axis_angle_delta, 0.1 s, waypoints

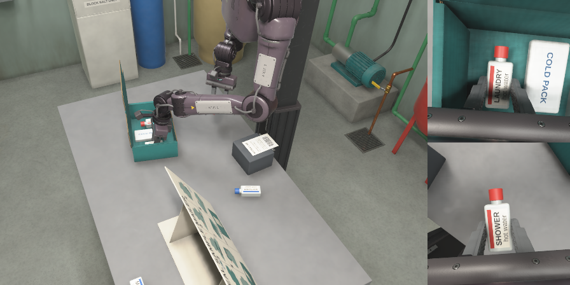R 145 -27 114, 15 21 -97, 80 -60 0, 35. L 423 53 24, 25 -1 -97, -6 -100 0, 35. Base. Camera 537 1153 1118, -22 -68 -70, -96 28 3

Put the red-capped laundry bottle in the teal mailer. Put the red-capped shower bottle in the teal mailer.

right position: -0.1 0.0 0.0; rotation: 0.90 -0.01 -0.44 0.3; gripper: 3.1
left position: 0.1 0.1 0.1; rotation: -0.66 -0.75 0.06 0.4; gripper: 4.5
base: 0.0 0.0 0.0
